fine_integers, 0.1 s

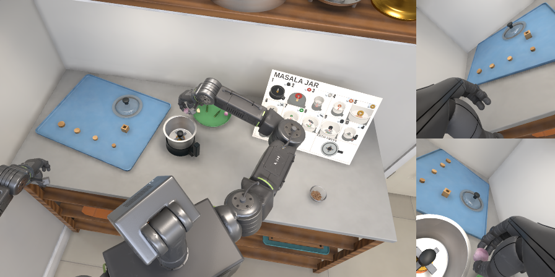R 561 -297 160, 0 0 -100, 95 31 0, 15, tips 12 26 104, 20 54 106, 5 54 105, -8 35 47, -18 35 43. L 544 253 140, 0 0 -100, -94 33 1, 44, tips 13 -11 105, 20 -68 105, 5 -68 105, -8 -34 55, -18 -33 50. Base. Camera -97 34 1082, 46 -31 -83, -49 -87 5
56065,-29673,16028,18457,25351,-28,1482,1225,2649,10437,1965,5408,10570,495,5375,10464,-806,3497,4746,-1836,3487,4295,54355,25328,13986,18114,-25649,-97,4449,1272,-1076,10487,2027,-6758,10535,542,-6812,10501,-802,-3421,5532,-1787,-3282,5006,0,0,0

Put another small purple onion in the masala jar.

54259,-24776,16963,16799,26567,54,39,1401,3848,10059,1846,4597,10347,486,5005,10292,-815,3440,4799,-1819,3515,4306,54357,25355,13974,18116,-25653,-96,4470,1256,-1081,10489,2023,-6738,10532,539,-6817,10497,-801,-3413,5460,-1735,-3268,4955,-1,-3,1
